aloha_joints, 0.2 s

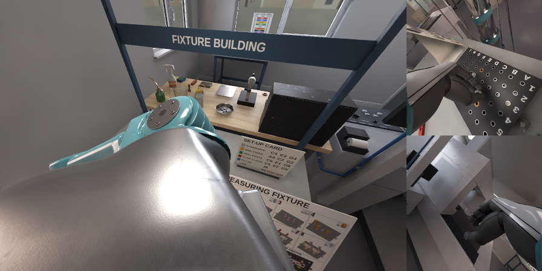R joints 28 52 -20 133 18 -72 47, 499 -276 448, 57 0 -83, 83 0 57, 26, tips 15 26 125, 24 67 125, 6 67 126. L joints -63 8 48 99 80 -72 -109, -89 438 70, -19 9 -98, -68 71 19, 7, tips 15 -35 125, 24 -54 125, 7 -60 126. Torso joints 535. Base. Head 80 46. Camera 31 80 734, 12 69 -71, 99 -17 0
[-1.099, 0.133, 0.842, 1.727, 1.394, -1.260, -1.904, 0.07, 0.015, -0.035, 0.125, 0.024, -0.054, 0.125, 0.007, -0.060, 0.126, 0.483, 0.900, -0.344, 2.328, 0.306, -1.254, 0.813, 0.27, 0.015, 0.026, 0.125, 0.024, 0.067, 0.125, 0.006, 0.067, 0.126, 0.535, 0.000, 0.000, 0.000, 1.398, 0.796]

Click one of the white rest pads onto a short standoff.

[-1.093, 0.135, 0.839, 1.721, 1.392, -1.258, -1.906, 0.00, 0.015, -0.042, 0.123, 0.023, -0.054, 0.125, 0.006, -0.053, 0.123, 0.483, 0.900, -0.344, 2.328, 0.306, -1.254, 0.813, 0.27, 0.015, 0.026, 0.125, 0.024, 0.067, 0.125, 0.006, 0.067, 0.125, 0.535, 0.000, 0.000, 0.000, 1.395, 0.797]
